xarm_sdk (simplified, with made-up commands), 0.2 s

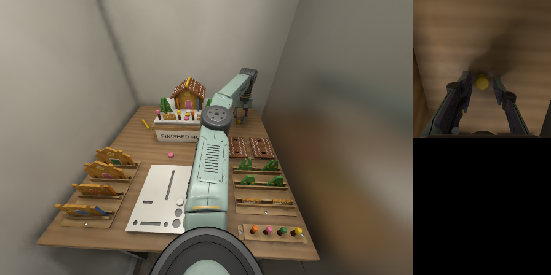R 903 -193 29, 0 0 -100, -4 -100 0, 38. Base. Head 0 43. Camera 239 0 504, 73 0 -68, 0 -100 0
arm.set_servo_cartesian([902.9, -192.7, 28.9, 179.9, 0.0, -2.3])
arm.set_gripper_position(268)
base.move(0.0, 0.0, 0.0)
head.move(0.0, 43.0)

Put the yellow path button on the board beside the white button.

arm.set_servo_cartesian([902.9, -192.7, 28.8, 179.9, 0.0, -2.3])
arm.set_gripper_position(98)
base.move(-0.1, -0.1, 0.0)
